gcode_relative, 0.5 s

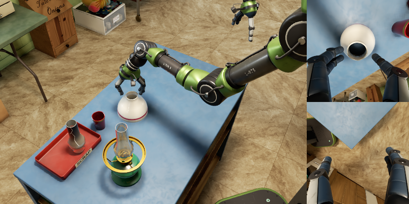R 681 -39 287, 0 0 -100, 100 0 0, 126, tips 0 -75 146, 12 74 147, -12 74 147. L 574 547 134, -1 -1 -100, 14 99 -1, 67, tips 0 43 145, 12 -41 147, -12 -41 146. Base. Camera -341 735 1062, 65 -21 -73, -29 -96 1

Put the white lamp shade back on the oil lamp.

T2 G91 G1 X0.0 Y-0.9 Z-25.8 A-0.5 B-0.3 C0.0 S50.9
T2 M100 (thumb) 0.0 -10.1 -0.4
T2 M100 (index) 0.0 8.7 -0.5
T2 M100 (middle) 0.0 8.0 -0.5
